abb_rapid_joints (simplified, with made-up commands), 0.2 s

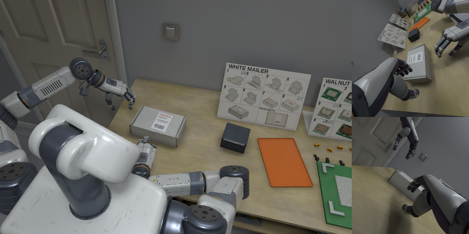R joints 54 18 -102 126 -28 -102 89, 433 44 45, 64 11 -76, 75 13 65, 46, tips 15 16 124, 24 77 125, 7 77 126, -10 41 66, -21 39 59. L joints 74 53 -65 98 103 -66 -31, 551 174 151, 3 -8 -100, -32 94 -9, 55, tips 15 -12 124, 21 -82 125, 4 -82 125, -13 -82 122, -27 -85 109. Torso joints 538. Base. Camera -141 -211 894, 67 15 -72, 24 -97 2
T_ROB_R: MoveAbsJ [54.3,17.6,-102.0,126.4,-28.4,-102.1,89.4], v10, fine, tool0;
T_ROB_R: g_MoveTo 45.6;
T_ROB_R: Set_thumb [15.1,16.4,124.1];
T_ROB_R: Set_index [23.7,76.8,125.1];
T_ROB_R: Set_middle [6.8,77.2,125.6];
T_ROB_R: Set_ring [-9.7,40.5,65.9];
T_ROB_R: Set_little [-21.4,38.9,59.5];
T_ROB_L: MoveAbsJ [74.1,53.4,-65.0,98.5,102.9,-66.5,-31.2], v10, fine, tool0;
T_ROB_L: g_MoveTo 55.3;
T_ROB_L: Set_thumb [15.0,-11.7,124.4];
T_ROB_L: Set_index [21.3,-82.0,125.2];
T_ROB_L: Set_middle [3.7,-81.9,124.9];
T_ROB_L: Set_ring [-12.8,-82.2,122.0];
T_ROB_L: Set_little [-27.2,-84.7,109.2];
Set_torso [538.2];
Set_base [0.0,0.0,0.0];

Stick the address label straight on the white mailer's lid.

T_ROB_R: MoveAbsJ [54.2,17.5,-102.0,126.4,-28.3,-102.2,89.4], v10, fine, tool0;
T_ROB_R: g_MoveTo 46.1;
T_ROB_R: Set_thumb [15.3,16.4,123.8];
T_ROB_R: Set_index [23.7,76.9,125.1];
T_ROB_R: Set_middle [6.8,77.1,125.7];
T_ROB_R: Set_ring [-9.8,40.1,65.1];
T_ROB_R: Set_little [-21.3,38.9,58.9];
T_ROB_L: MoveAbsJ [74.1,53.5,-64.9,98.3,103.0,-66.8,-31.3], v10, fine, tool0;
T_ROB_L: g_MoveTo 55.6;
T_ROB_L: Set_thumb [14.6,-11.5,124.4];
T_ROB_L: Set_index [21.3,-82.7,125.2];
T_ROB_L: Set_middle [3.7,-82.6,125.3];
T_ROB_L: Set_ring [-12.8,-82.4,122.0];
T_ROB_L: Set_little [-27.2,-84.2,109.1];
Set_base [0.0,0.1,0.0];
